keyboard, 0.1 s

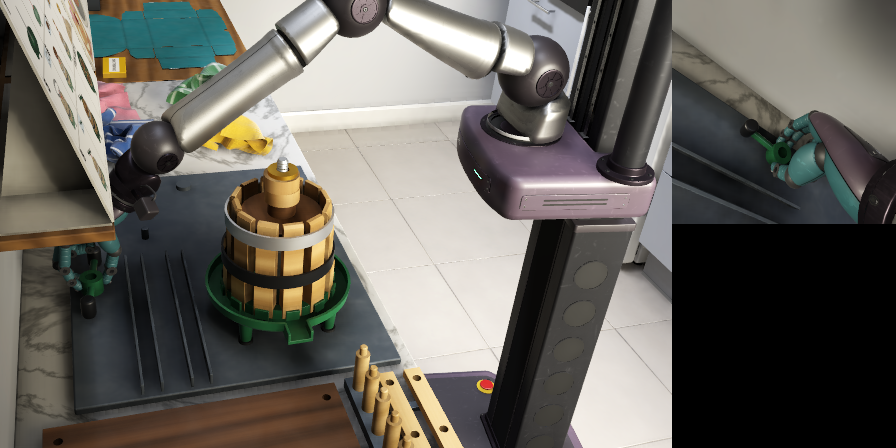R -322 757 980, 0 100 1, -96 0 -28, 24, tips 15 25 124, 23 66 125, 6 63 125, -9 40 63, -20 38 54. Base. Camera 791, 4 54 84, 100 -7 0

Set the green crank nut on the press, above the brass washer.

> r2 x15
